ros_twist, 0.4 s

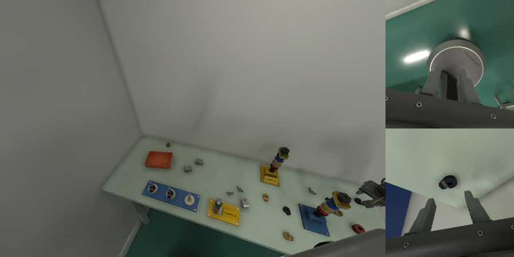R 240 -879 53, 17 -40 -90, 92 39 0, 52. L 189 259 19, 0 0 -100, 50 -87 0, 30. Base. Camera 131 -18 748, 73 -15 -67, -21 -98 0

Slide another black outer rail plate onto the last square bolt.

right_twist: {linear: {x: 0.000, y: -0.003, z: -0.056}, angular: {x: 0.27, y: 0.10, z: 0.00}}
right_gripper: {position: 0.052}
left_twist: {linear: {x: 0.000, y: 0.000, z: 0.000}, angular: {x: 0.00, y: 0.00, z: 0.00}}
left_gripper: {position: 0.030}
cmd_vel: {linear: {x: 0.000, y: 0.000}, angular: {z: 0.000}}
